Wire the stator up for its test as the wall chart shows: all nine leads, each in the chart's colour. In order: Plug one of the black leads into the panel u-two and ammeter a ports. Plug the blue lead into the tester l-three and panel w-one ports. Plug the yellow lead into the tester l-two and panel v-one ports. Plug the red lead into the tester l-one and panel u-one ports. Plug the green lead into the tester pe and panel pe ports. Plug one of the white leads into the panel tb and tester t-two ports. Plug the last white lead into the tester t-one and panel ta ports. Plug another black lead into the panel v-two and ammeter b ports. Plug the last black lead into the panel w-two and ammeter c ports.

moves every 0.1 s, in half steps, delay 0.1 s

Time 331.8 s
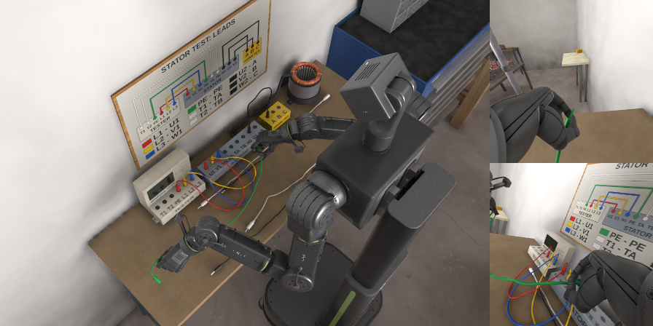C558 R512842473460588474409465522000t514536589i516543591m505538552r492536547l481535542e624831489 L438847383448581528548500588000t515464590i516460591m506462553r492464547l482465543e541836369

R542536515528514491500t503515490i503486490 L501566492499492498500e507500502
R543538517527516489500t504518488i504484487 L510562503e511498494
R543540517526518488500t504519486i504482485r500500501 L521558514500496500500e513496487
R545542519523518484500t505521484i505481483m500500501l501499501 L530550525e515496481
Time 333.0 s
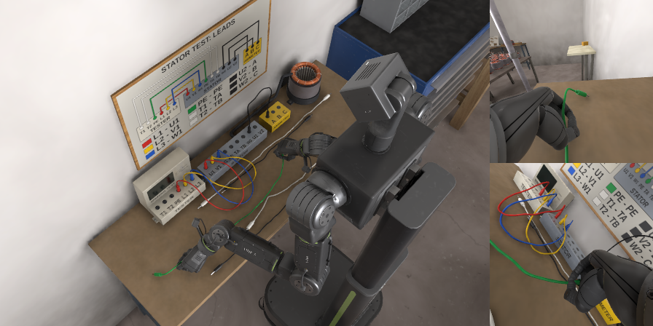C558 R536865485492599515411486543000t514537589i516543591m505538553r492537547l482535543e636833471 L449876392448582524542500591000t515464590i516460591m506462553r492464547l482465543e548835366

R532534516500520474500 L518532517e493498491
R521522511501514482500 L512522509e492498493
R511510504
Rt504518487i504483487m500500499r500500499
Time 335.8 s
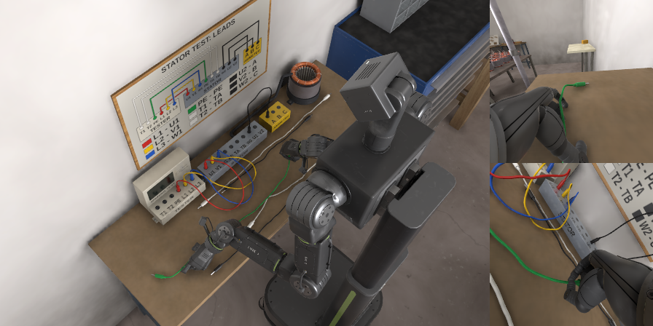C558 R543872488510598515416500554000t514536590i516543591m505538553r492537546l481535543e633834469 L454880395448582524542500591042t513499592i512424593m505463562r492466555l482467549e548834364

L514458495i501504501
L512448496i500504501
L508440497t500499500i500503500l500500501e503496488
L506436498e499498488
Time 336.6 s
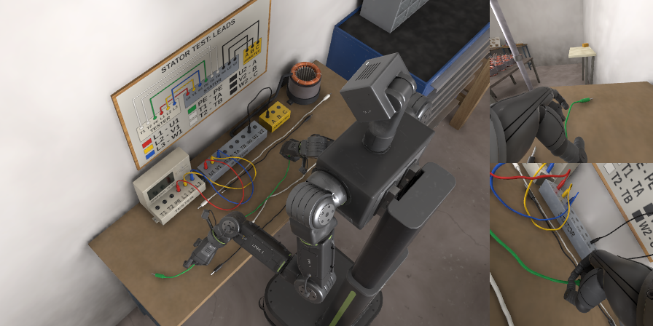C558 R543872488510598515416500554000t514536590i516543591m505538553r492537546l481535543e633835469 L457865394448582524542500591035t512493593i512428593m505463562r492466555l482467550e551833361

hold
hold
hold
hold
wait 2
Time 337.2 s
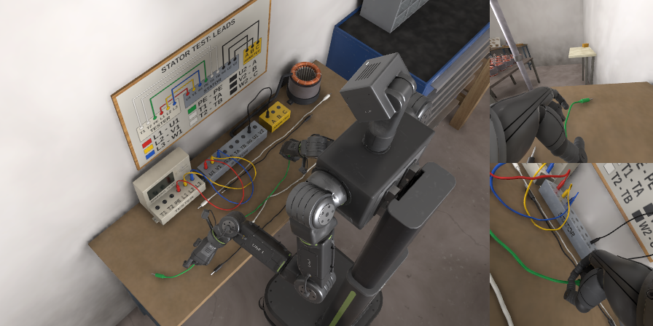C558 R543872488510598515416500554000t514536590i516543591m505538553r492537546l481535543e633835469 L457865394448582524542500591035t512493593i512428593m505463562r492466555l482467550e551833361

hold
hold
hold
hold
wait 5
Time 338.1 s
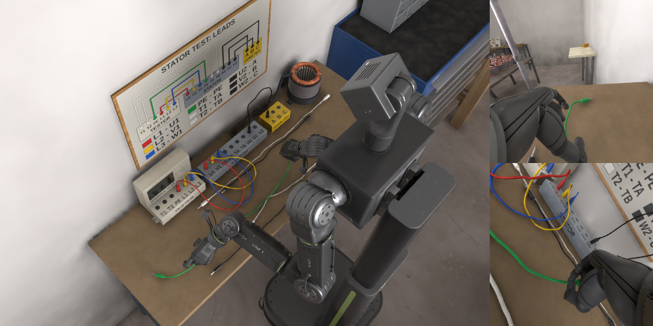C558 R543872488510598515416500554000t514536590i516543591m505538553r492537546l481535543e633835469 L457865394448582524542500591035t512493593i512428593m505463562r492466555l482467550e551833361

hold
hold
hold
hold
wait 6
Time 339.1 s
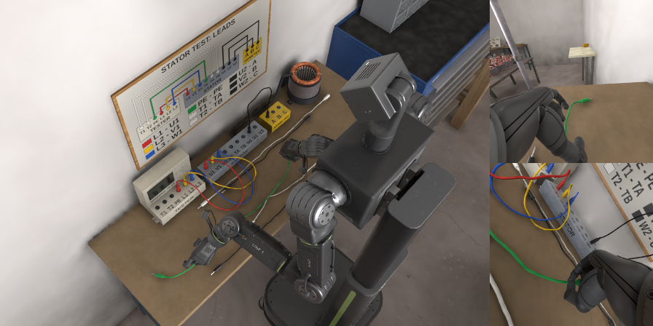C558 R543872488509598515416500554000t514536590i516543591m505538553r492537546l481535543e633835469 L457865394448582524542500591035t512493593i512428593m505463562r492466555l482467550e551833361

hold
hold
hold
hold
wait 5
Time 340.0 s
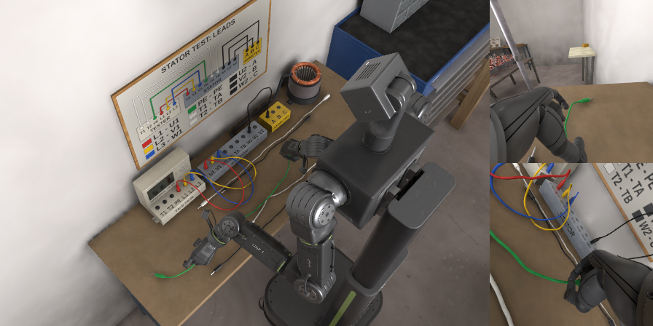C558 R543872488510598515416500554000t514536590i516543591m505538553r492537546l481535543e633835469 L457865394448582524542500591035t512493593i512428593m505463562r492466555l482467550e551833361

hold
hold
R506500505 L494498499490512497500t501494498i501506498
R511502511 L492496499481524495500t502488498i502511498
R514504515 L488496497475532491500t501488498i501511498
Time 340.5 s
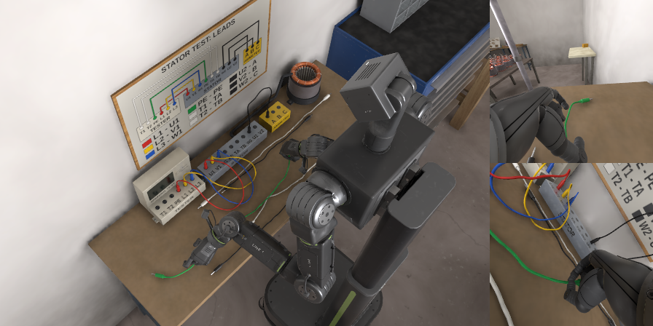C558 R543872488509598515416500554000t514536590i516543591m505538553r492537546l481535543e634835469 L457865394449582524543501590033t512492593i513430593m505463562r492466555l482467550e551833360

R514506515 L489496499475534491500t501491499i501510500
R514506515 L487496500475534491500t501492499i500505500e476490473
R517504515 L487496500474534492500i501505500e485494484
R517504515 L489494499474534492500t500497500i500502500e494496492
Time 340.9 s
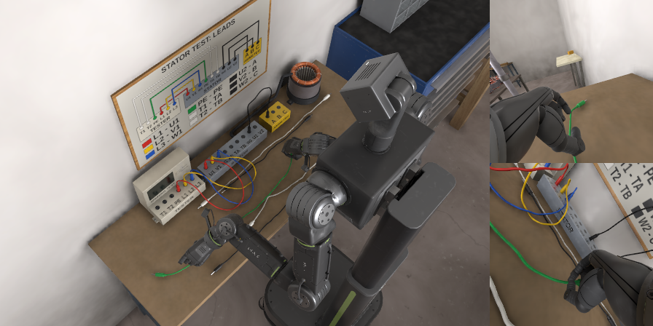C558 R545873491509598515416500554000t514536590i516543591m505538553r492537546l481535543e636834471 L455865393456588521559510580015t514481591i514442592m505463562r492466555l482467550e546832354

R517504515 L490496500474534492500t499501499i501508497r500500499l501500499e496498495
R515506516 L490496500475534494500t500503500i500502500r500501500l501500500e498498497
R514506515 L489498499475534494500t500499500r500500501e494498495
R514506515 L490498500474534495500t501492497i501506497m500500499r500500499l500500499e486494485
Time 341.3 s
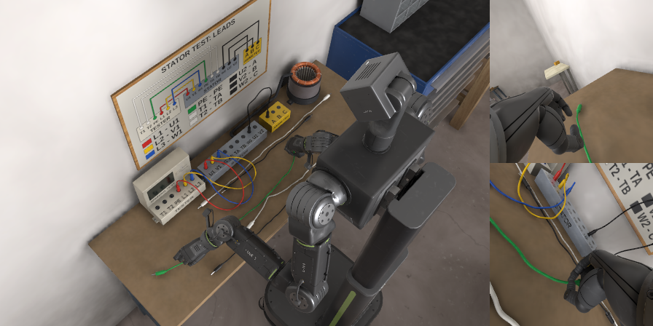C558 R547873493509598515416500554000t514536590i516543591m505538553r492537546l481535543e639832472 L453864393465593514575519563009t514477590i515447590m505463562r492466555l482467550e545831353

R515504513 L490498500474534495500t500499500i500499500m500500501r500499500l500501500
R515502516t503513492i503488491 L490500500474534495500t500500501m500500501
R514502515498500501500t503515491i503486490 L492502499474532495500m500500501r500500501l500500501
R514504515t504517489i504484488 L492502499472532496500
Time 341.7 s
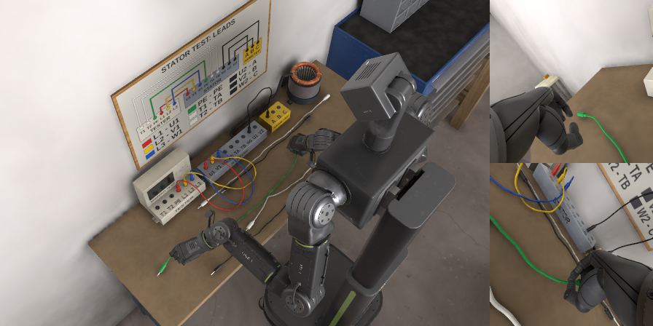C558 R550875497509598515416500554000t514536589i516543591m505538553r492537546l481535543e641831474 L450864393470595504588526539006t514475590i515448591m505464562r492466555l482467550e541829349

R517506515t503513492i503488491m500500499 L493502501472532496500
R517506515t503511493i503489492 L491502502473534498500
R515504513t502511494i502490493 L494504502473534498500
R514504515t502510494 L494504502472532499500
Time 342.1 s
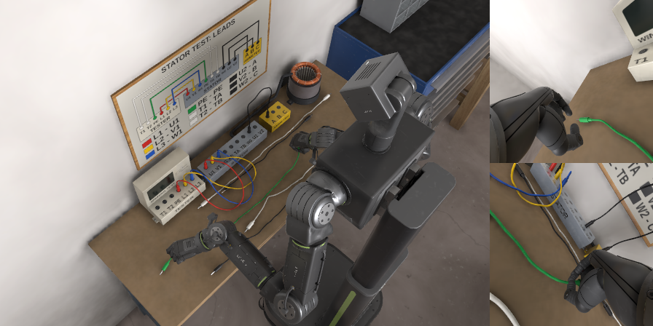C558 R553876499509599514416500554000t514536589i516543591m505538552r492537546l481535543e644830476 L449865393472596493595529515008t514475591i515446591m505463563r492466556l482467550e535826344

R515504516m500500501 L493504501472532499500e462474471
R515504516 L493506501472532499500
R517506515 L494506499472534499500
R514506515 L496506501472532499500
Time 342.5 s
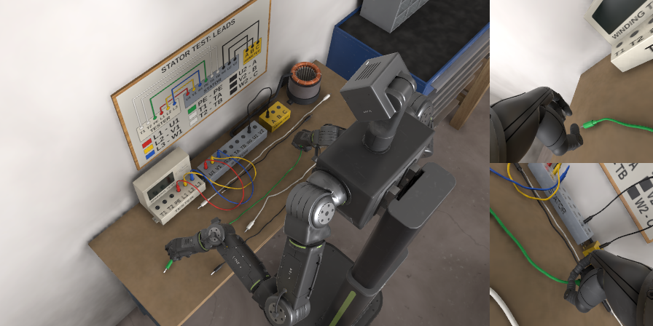C558 R555877502509599514416500554000t514536589i516543591m505538552r492537546l481535543e646828477 L447866393470593481595529490008t514475591i515446591m505463563r492466556l482467550e529822339

R513506513 L496506501472532499500
R511506511 L496508501473532501500
R510506510t503511493i502489492 L496508501473534501500
R509506508t503514492i503487491 L496508501473532501500
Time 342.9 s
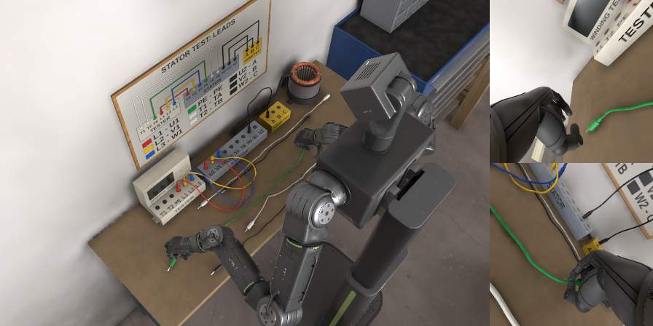C558 R557878505509599514416500554000t514536589i516543591m505538553r492537546l481535543e648827478 L446867393465589471591525466008t514475591i515446591m505463563r492466556l482467550e523817335

R506508505t503516490i503485489 L494508499472532499500
R505508504t504518488i504483487 L494506499472532499500
R505510504t505519485i505481484 L496506501473532501500
R505510504t505521483i505480482 L496508501473534501500
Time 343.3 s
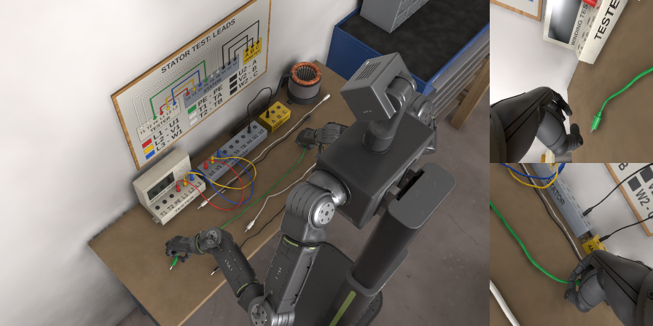C558 R558880506509599514416500554000t514537590i516543591m505538553r492537546l481535543e648827479 L444869392458583463581517444008t514475591i515446591m505463563r492466556l482467550e518813333

R505510504 L497508500473534501500e461468489
R504508502 L496508498472532499500
R504508502 L496506498473530501500
L497504500482520499500
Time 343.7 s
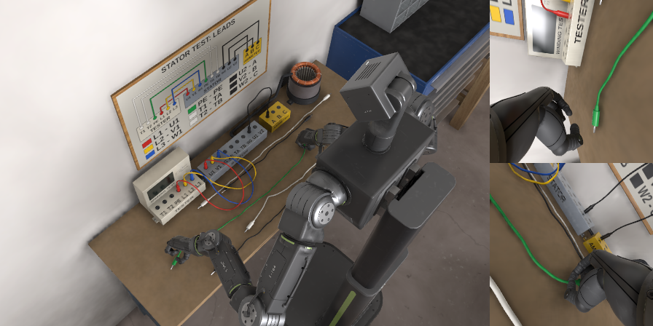C558 R559881506509599514416500554000t514537589i516543591m505538553r492537546l481535543e649827479 L443870392449576459568506427008t514475591i515446591m505463563r492466556l482467550e511808331

hold
R503500500
R503502500
Rt504518487i504483486
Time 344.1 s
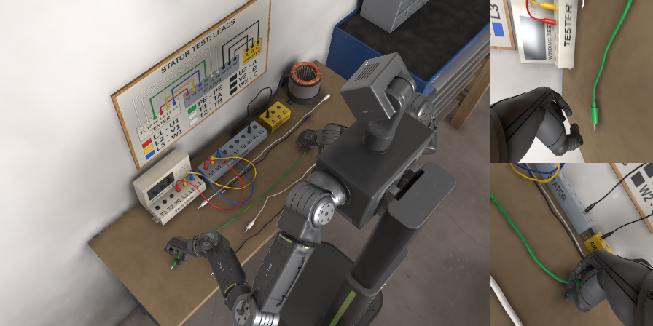C558 R559882507509599514416500554000t514537589i516543591m505538553r492537546l481535543e649827479 L442871392446573458561499421008t514475591i515446591m505463563r492466556l482467550e508805330

Rt503514491i503486490m500500499l500501499
Rt502510494i502490493
hold
Rt502508495i502491494l501500501
Rt501498501i500502499m500499504r500498503l501498502
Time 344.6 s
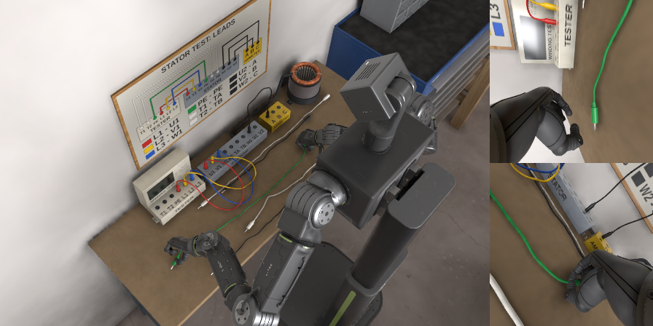C558 R559883507509599514416500554000t514537589i516543591m505538552r492537546l481536542e649827479 L442871392446573458561499421008t514475591i515446591m505463563r492466556l482467550e508805330

Rt498483502i497518501m500499507r500498506l501499504
Rt499475502i497523501m500498509r500498508l501498504
Rt499475500i497524499m500500505r500499506l500499506
Rt500486500i499512499m500500504r500499504l500499504
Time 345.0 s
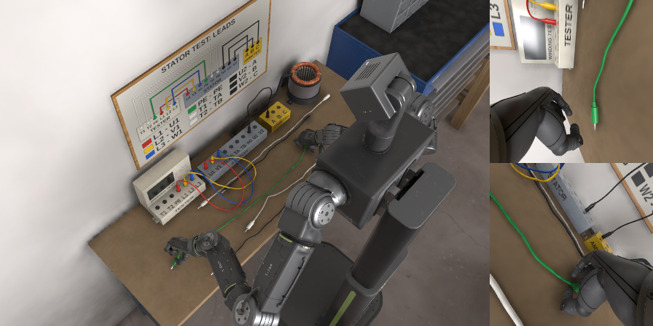C558 R559883507509599514416500554018t512519592i514561592m505536560r492534553l482534546e649827479 L442871392446573458561499421008t514475591i515446591m505463563r492466556l482467550e508805330

Rt500495499i499506499
Ri500500501
R502494499i500499500
R502484499
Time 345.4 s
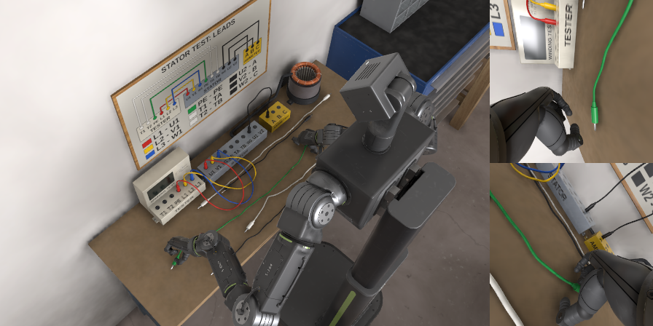C558 R559882507509599514416500554031t512510591i513570591m505537562r492533556l482533549e649827479 L442871392446573458561499421008t514475591i515446591m505463563r492466556l482467550e508805330

R502474499
R503470500
R503468500
R503468500
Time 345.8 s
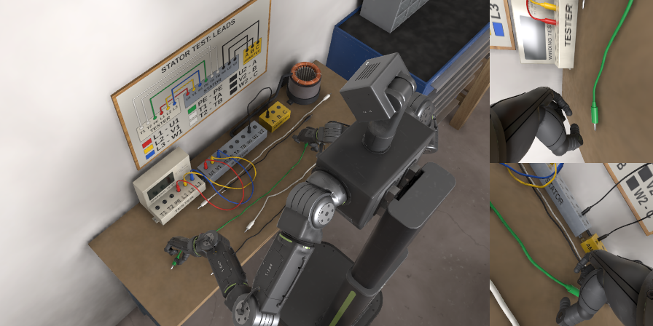C558 R559878506509599514416500554030t512510591i513569591m505537562r492533556l482533549e649826479 L442871392446573458561499421008t514475591i515446591m505463563r492466556l482467550e508805330

R503468500
R500468500
R500474500
R500482500
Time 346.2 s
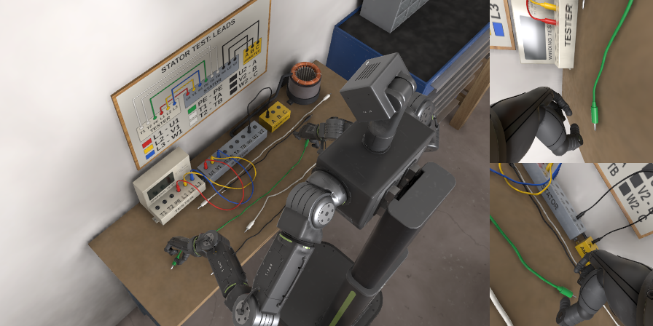C558 R559872507509599514416500554030t512510591i513569591m505537562r492533556l482533549e650825480 L442871392446573458561499421008t514475591i515446591m505463563r492466556l482467550e508805330

hold
hold
hold
R504504502512496493500t500501500i500498500 L504504502500494500500
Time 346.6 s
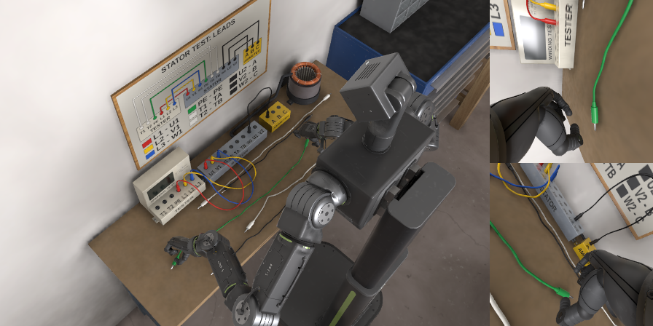C558 R559871507509599514416500554030t512510591i513569591m505537562r492533556l482533549e650825481 L442871392446573458561499421008t514475591i515446591m505463563r492466556l482467550e508805330

R504508505523492487500t501507500i501493501 L504508505501486502500
R504512505531488484500t502512500i502488501 L504510505501478502500
R502512506533488484500t502512500i502488500 L504510505500476500500
R503512508535488483500i500495500 L505510506500476500500
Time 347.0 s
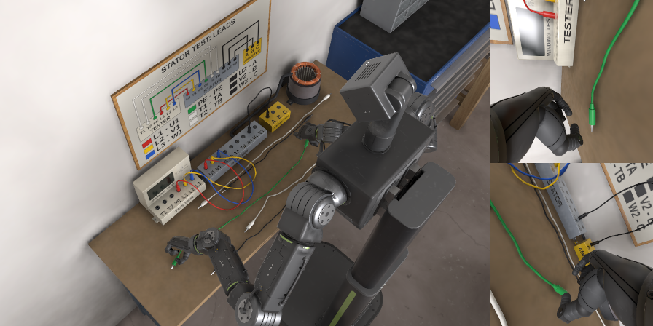C558 R560872508515595528413499550018t514518591i514560592m505537562r492533556l482533549e649826480 L443872393450573453568500427008t514475591i515446591m505463563r492466556l482467550e510809333

R503512508535488483500i500496500e489506499 L505510506500478500500
R505514506533488484500t500502500i500498500 L506510505498478501500
R505514506533488484500t499498498i501492497m500500499r500500499 L504510505498478501500
R505514506532488483500t500497500i500499500m499500500r499500500 L504510505501476502500
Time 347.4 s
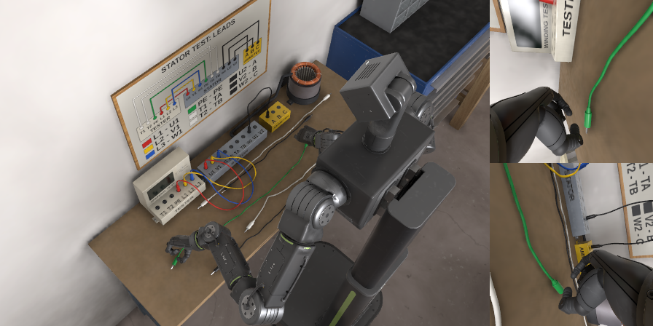C558 R560874510522584549410499543009t514524591i515555592m505537562r492533556l482533549e647827479 L444874393457572446578500437008t514475591i515446591m505463563r492466556l482467550e512815338

R505512506531488484500t500500499i500498499 L504510505501478502500
R504508505521492488500t501510497i501494497m500500499r500501499l500500499 L504506505500486500500
Rt500501500i500502500m500500501r501500500l500500501
Rt500500501 L503500500500498500500
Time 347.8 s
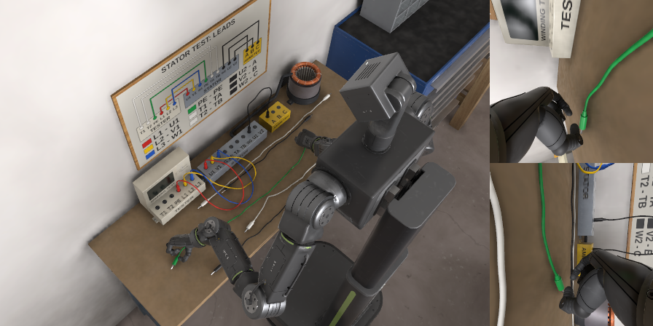C558 R561876512525573564407500537004t515527589i516549589m505537561r491534555l482533549e645828478 L444876394463573442585500447008t514475591i515446591m505463563r492466556l482467550e514820344

Ri499505502m500500501r500500501 L502498499
hold
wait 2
R502514499 L500512500
R500528497 L500526500
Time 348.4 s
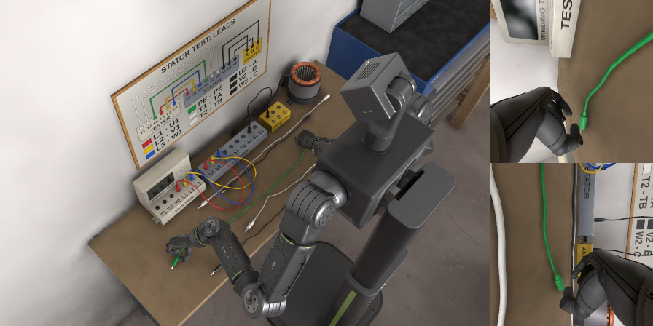C558 R561876512525573564407500537008t514525591i515554591m505537562r492534556l482533550e645828478 L444876394464573442585500447008t514475591i515446591m505463563r492466556l482467550e514821344

R500532497 L502532499
R500528497 L502528499
R502516499
L502506499
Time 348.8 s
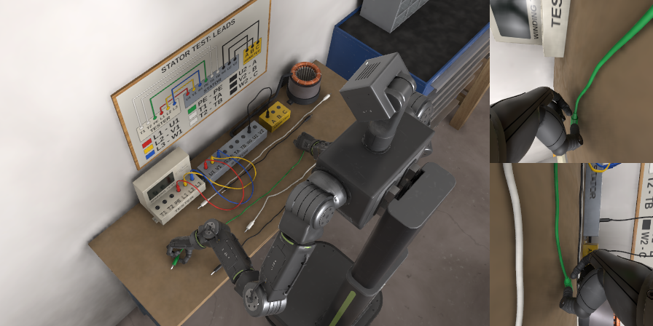C558 R561881511526573564407500537008t514525591i515554591m505537562r492534556l482533550e644829477 L444881394464572442585500447008t514475591i515446591m505463563r492466556l482467550e515822346

Lt501500500
Li500500501
hold
Rt501503500i500498500 Lt501498500i500502501
R503500500t501505500i501496500 L502498499t501495500i500504500
R503496500 L502496499
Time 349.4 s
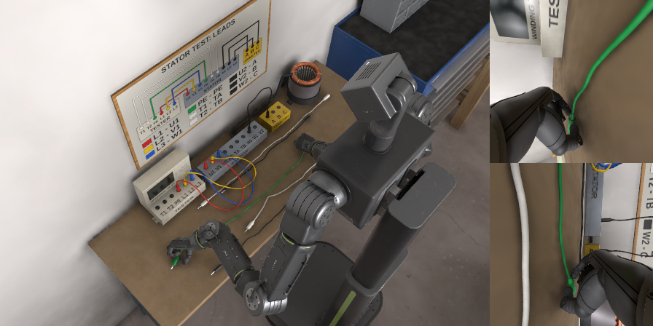C558 R561882511525573564407500537007t514525590i515554591m505536562r492534556l482533550e644829477 L444882394463573442585500447007t514475590i515446591m505464562r492466556l482467550e515822346

Ri501495500 Li501505500
R502496499i500495500 L502494499t500501500i500505500
R502490499t500501498i500496498r500500499l501500499 L502488499t501495496i502508496m500500499r500500499l500500499
R502480499t501511493i502489492m500500498r500500498l501500498 L503480500t502485491i503514490m500500497r500500497l500500498
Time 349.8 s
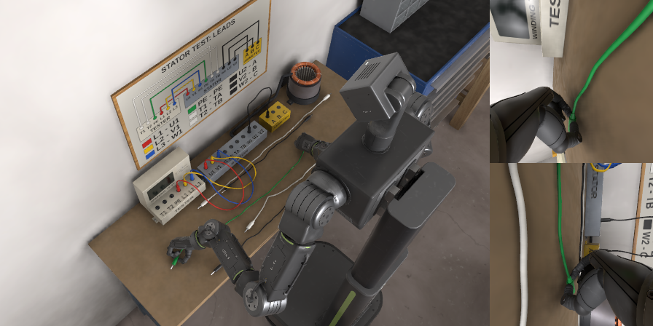C558 R561881511525573564407500537002t515529591i515550592m505536562r492534556l482533550e644829477 L444881394464573442585500447003t514472591i515451592m505464562r492466556l482467550e515822346

R498470497t503519487i504482486m500500497r500500497 L505470504t504478485i505519485l501500498
R495466494t503521486i504481485l500500498 L509464505t503478485i504518486m500500497l501500498
R495474494t503523485i505479485m500500497r500500498l500500498 L506472505t503476484i504520485m500500497r500500498l501500498
Rr500500498 Lr500500498
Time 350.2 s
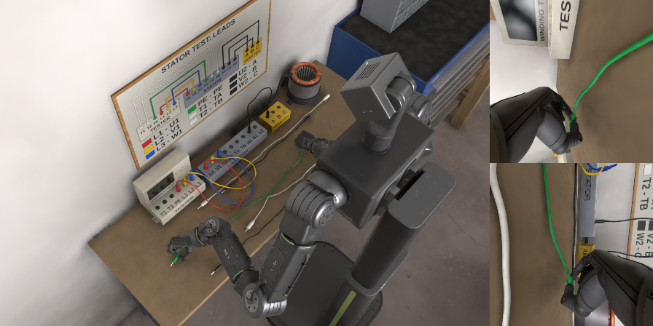C558 R560876511525573564407500537001t515529590i516549591m505536560r492534553l482533548e644829477 L445876395464573442585500447002t515472590i515452591m505464559r492466553l483467548e515821344

R502496499i504479484m500500497r500500498l501500498 Lt503476483m500500497r500500498l500500498
Ri505478483r500500498 Li505521484r500500498l500500498
hold
Rm500500498r500500498l500500498 Lm500500498r500500498l500500498
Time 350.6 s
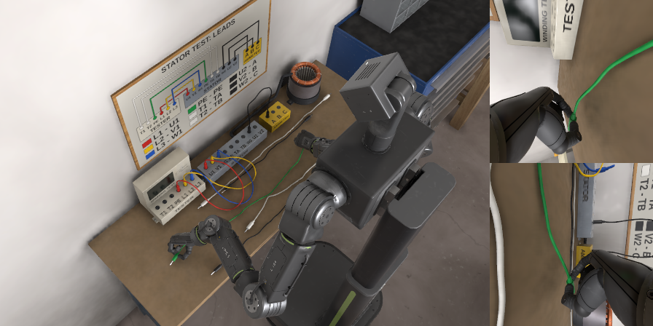C558 R560875510525573564407500537001t514529590i515549592m505537556r492534551l483533546e644829477 L445875395464573442585500447001t515471591i515451592m505463556r492466551l482467546e515821344

R499494498500500503500 L503492500501500502500e495496496
R478468494493496511500 L502464506515496506500e498488484
R453436488483494521500m500501498r500501498l500501499 L501432512530494510500m500499498r500499499l500499499
R438414485478492527500e481500525 L499408516540492512500
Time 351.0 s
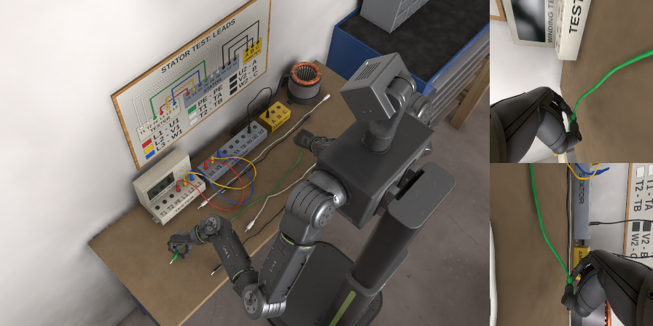C558 R557872510522575562407498536001t514529590i515549592m505537555r492533549l482533544e644829477 L444872396463575445586505448001t515471591i515451592m505463554r492466549l482467544e514820343

R434410483476490531500 L499402518543490513500
R434408483476490531500 L499402518543490513500
R434410483475490530500r499501499l500501499 L500406520541490511500r499499499l500499499
R431416483474490528500 L498414524543490510500
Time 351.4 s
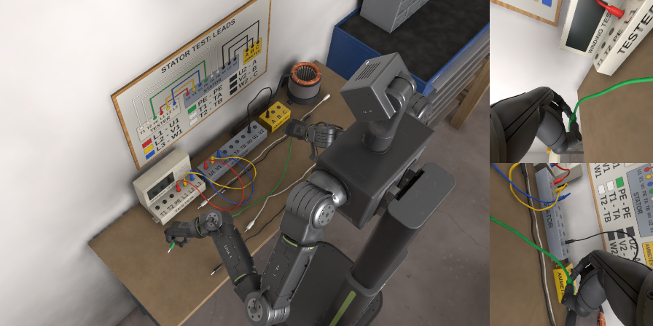C558 R544857506504586551406486532002t514529591i515549592m505538553r492534548l482534544e640829481 L444855400460584464587523457002t515471591i515451592m505462552r492466548l482466543e516817338

R431424483471490528500 L496426528543490507500
R431440483467492523500 L496438534544490504500
R431454483465492517500 L495448536544490501500e505516519
R431470483463492514500 L495458542544490499500e501520524
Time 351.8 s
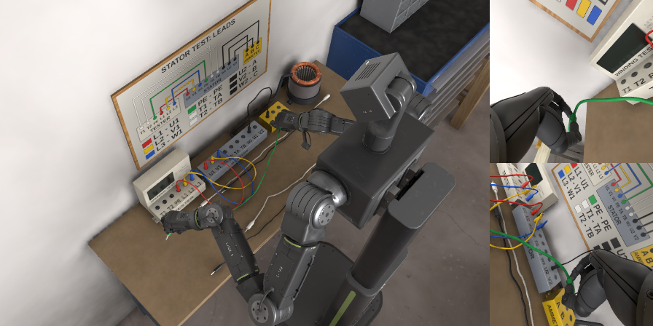C558 R531844503488593534407477530002t514529591i515549592m505538553r491535547l482535543e631831485 L443842406459590485589536471002t515471591i515451592m505462552r491465547l482465543e518818338

R434478483460492511500 L494464545543492497500
R437484483461492508500 L495468546545492496500
R437488483461492508500 L495472546545492496500
R437490483461492508500 L495476546544492494500
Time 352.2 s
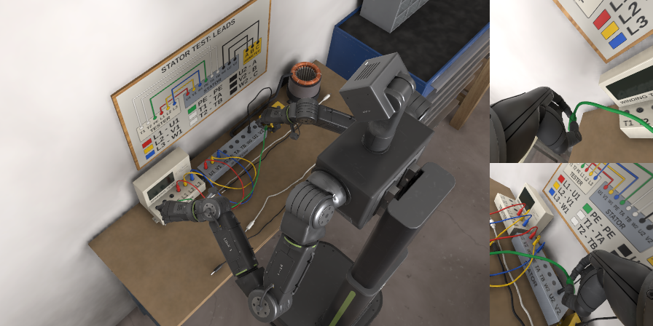C558 R520841499482598512407479531001t514529591i515549592m505538553r491535547l482535543e618832487 L442836414461592505591540484002t515471591i515451592m505462552r491465547l482465543e519822344

R437490483461492508500 L495480549542492493500
R437490483461492508500 L496484554544490491500
R437490483461492508500e445488510 L497486558544490489500
R438492482461492508500e450480524 L498492562542490485500
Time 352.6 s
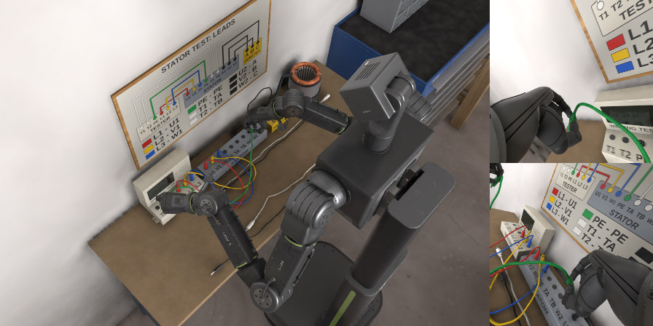C558 R506839495477596484406483531001t514529591i515549592m505538553r491535547l482535543e607831488 L441832425465588531593536503002t515471591i515452592m505462552r491465547l482465543e520828352

R438492482461492508500e452476530 L497496565541490484500
R438494482459492506500e454472535 L497502568539490482500
R438494485459492506500e454468538 L498508570540488479500
R440500488460492503500e454466538 L496520566538488478500
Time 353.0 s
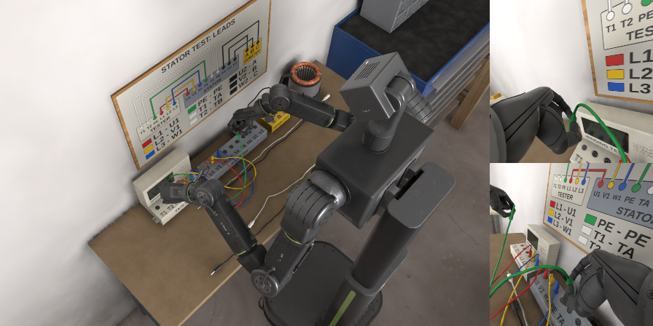C558 R495838491475589462406486530001t514529591i515549592m505538553r491535547l482535543e598827493 L440832436471583548596525515002t515471591i515452592m505462552r491465547l482465543e521832364

R445506494461492502500e454466533 L495536562536490477500
R455520504462492497500e455466527 L490558546531490481500
R467534513464494493500e457470516 L488574530525492483500e509504521
R481546515474496492500 L491578515517494489500e504500502
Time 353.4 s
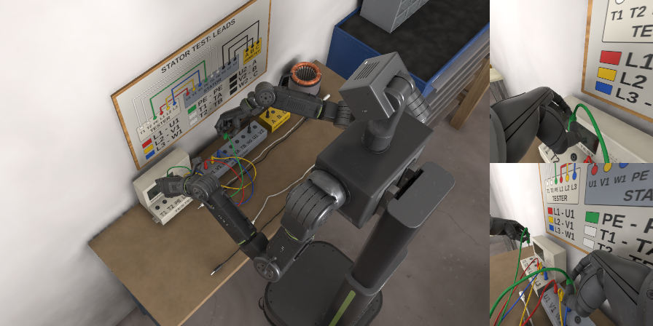C558 R484839490478575438404494527001t513529590i515549592m505538553r491535547l482535543e590821499 L438840449478573565596506526002t515471591i515452592m505462552r491465547l482465543e523835376

R492552509485498494500 L496568505t504476481i505521484r500499499e499498488
R500536503 L500544500503498498500e497498490
R503518500
hold
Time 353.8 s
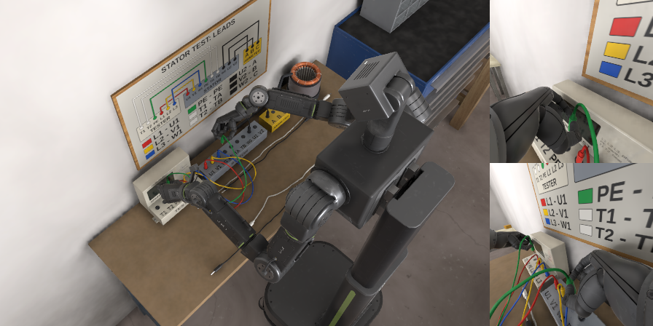C558 R482846491482569430403500525001t513529590i515549592m505538553r491535547l482535543e585819499 L437851450480569569596500528002t515471591i515451592m505462552r491464547l482465543e523835375

hold
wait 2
Rt506522484i505479482r500501500
hold
R503496498
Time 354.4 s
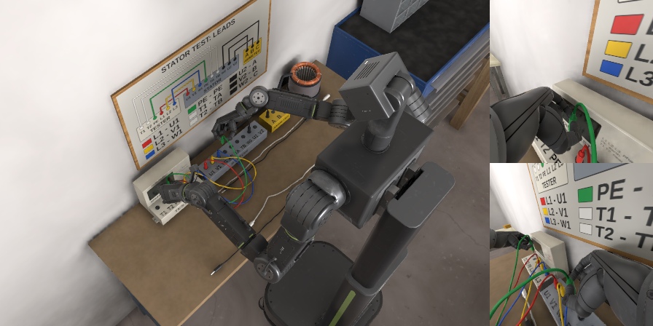C558 R482847491482570431403500526001t513529591i515549592m505538553r491535547l482535543e585819499 L437851450480570569596500528002t515471591i515451592m505462552r491464547l482465542e523835375

hold
hold
Rt502522485i505481486m500500499
Rt500518489i503485490m500501499r500501499l500500499
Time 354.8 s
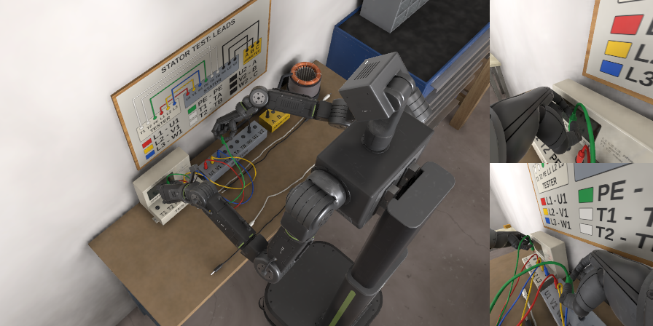C558 R482847491482570431403500526002t518529591i516548591m505538553r491536547l482535543e585819499 L437851450480570569596500528002t515471591i515451592m505462552r491464547l482465542e523835375

Rt498513492i502489494m500501498
Rt498511493i502491494m500500499
hold
Ri500490493m500500501
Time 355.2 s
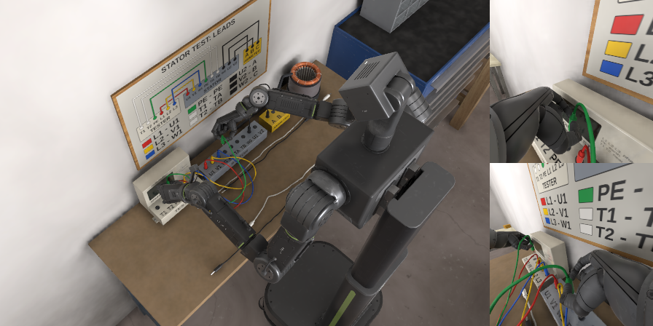C558 R482847491482570431403500526002t516529591i517548592m505538551r491537546l481535542e585819499 L437851450480570569596500528002t515471591i515451592m505462552r491464547l482465542e523835375

hold
hold
hold
hold
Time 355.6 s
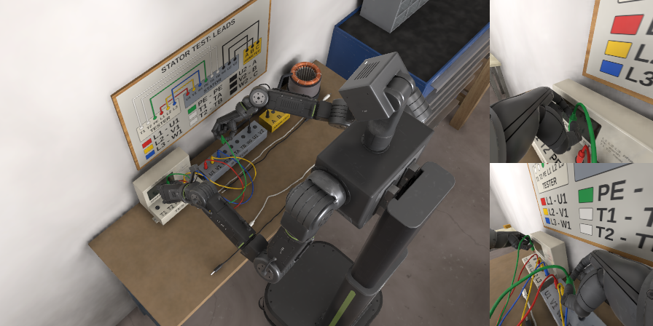C558 R482847491482570431403500526002t515529590i515549592m505538552r491537546l481535542e585819499 L437851450480570569596500528002t515471591i515451592m505462552r491464547l482465542e523835375

hold
L500516497
L499536496
L499548496
L500546497
